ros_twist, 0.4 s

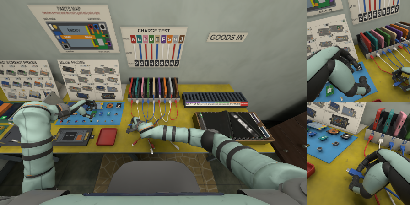R 394 148 824, -2 57 -82, 100 3 0, 2, tips 15 28 90, 16 48 91, 5 36 56. L 378 286 1012, 3 -57 -82, -100 -4 0, 14, tips 14 -21 91, 14 -58 91, 6 -37 62. Base. Head 0 49. Camera 98 2 1442, 62 0 -79, 0 -100 0

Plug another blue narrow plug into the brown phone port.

right_twist: {linear: {x: 0.000, y: -0.011, z: 0.021}, angular: {x: 0.00, y: 0.00, z: 0.00}}
right_gripper: {position: 0.000}
right_thumb: {thumb_x: 0.000, thumb_y: 0.000, thumb_z: 0.000}
right_index: {index_x: 0.000, index_y: 0.000, index_z: 0.000}
right_middle: {middle_x: 0.000, middle_y: 0.000, middle_z: -0.003}
left_twist: {linear: {x: 0.000, y: 0.000, z: 0.000}, angular: {x: 0.00, y: 0.00, z: 0.00}}
left_gripper: {position: 0.015}
left_thumb: {thumb_x: 0.000, thumb_y: 0.000, thumb_z: 0.000}
left_index: {index_x: 0.000, index_y: 0.000, index_z: 0.000}
left_middle: {middle_x: 0.000, middle_y: 0.000, middle_z: 0.000}
cmd_vel: {linear: {x: 0.000, y: 0.000}, angular: {z: 0.000}}
head: {pan: 0.00, tilt: 0.00}
